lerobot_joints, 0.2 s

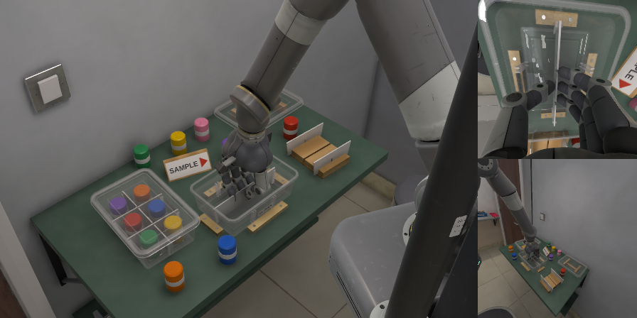R joints -26 32 4 123 -10 22 1, 473 232 50, 10 6 -99, 89 45 11, 2, tips 0 -16 175, 30 9 178, 0 9 178, -30 9 177. Torso joints 849. Base. Camera -369 475 930, 72 -20 -67, -28 -96 -2
{"j1.pos": -25.7, "j2.pos": 31.8, "j3.pos": 3.8, "j4.pos": 122.8, "j5.pos": -10.4, "j6.pos": 21.9, "j7.pos": 0.8, "grip.pos": 1, "thumb_x.pos": 0.0, "thumb_y.pos": -16.4, "thumb_z.pos": 175.2, "index_x.pos": 30.3, "index_y.pos": 9.1, "index_z.pos": 177.8, "middle_x.pos": 0.0, "middle_y.pos": 9.0, "middle_z.pos": 177.7, "ring_x.pos": -30.3, "ring_y.pos": 9.0, "ring_z.pos": 177.5, "t1.pos": 848.8, "forward.pos": 0.0, "left.pos": 0.0, "turn_left.pos": 0.0}

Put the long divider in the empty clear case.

{"j1.pos": -25.1, "j2.pos": 29.6, "j3.pos": 4.3, "j4.pos": 123.0, "j5.pos": -10.7, "j6.pos": 24.1, "j7.pos": -0.2, "grip.pos": 10, "thumb_x.pos": 0.0, "thumb_y.pos": -24.4, "thumb_z.pos": 175.2, "index_x.pos": 30.3, "index_y.pos": 19.1, "index_z.pos": 177.8, "middle_x.pos": 0.0, "middle_y.pos": 19.1, "middle_z.pos": 177.7, "ring_x.pos": -30.3, "ring_y.pos": 19.0, "ring_z.pos": 177.5, "t1.pos": 849.0, "forward.pos": 0.0, "left.pos": 0.0, "turn_left.pos": 0.0}
